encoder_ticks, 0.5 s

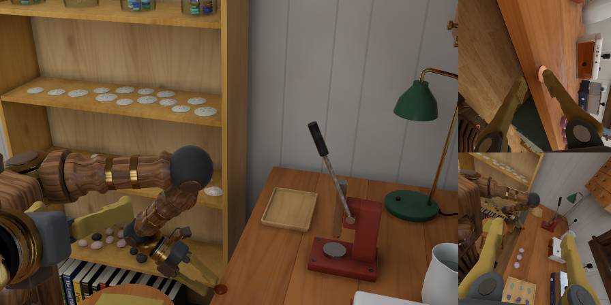R joints 144 52 69 108 -3 -48 115, 365 -61 1376, -3 95 -32, 98 9 18, 100. L joints 101 14 -30 134 151 -95 -80, 352 403 868, 82 1 -57, 57 0 82, 30. Torso joints 430. Camera 674 -478 1703, -26 85 -45, 96 29 0
3682,2643,2835,3278,2019,1497,3356,100,3195,2209,1711,3568,3761,964,1143,30,430

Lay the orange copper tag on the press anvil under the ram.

3682,2643,2835,3278,2019,1497,3356,100,3211,2200,1721,3545,3770,1008,1155,30,430
